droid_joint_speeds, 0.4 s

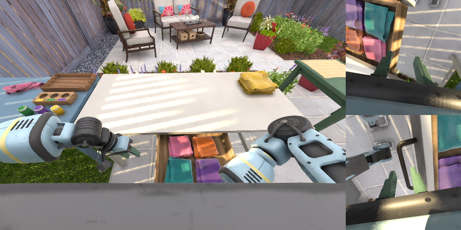R joints 88 23 -130 137 -145 79 38, 172 -114 751, 6 2 -100, 100 2 6, 30. L joints 94 61 -99 131 -105 56 -110, 341 174 862, 1 -38 -93, 0 93 -38, 46. Torso joints 452. Base. Head 0 52. Camera 162 0 1361, 62 0 -78, 0 -100 0

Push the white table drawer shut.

[-0.03, 0.00, -0.03, -0.02, -0.07, 0.01, 0.01, 0.72, 0.00, 0.00, 0.00, 0.00, 0.00, 0.00, 0.00, 0.58, 0.000, 0.000, 0.000, 0.000, 0.00, 0.00]
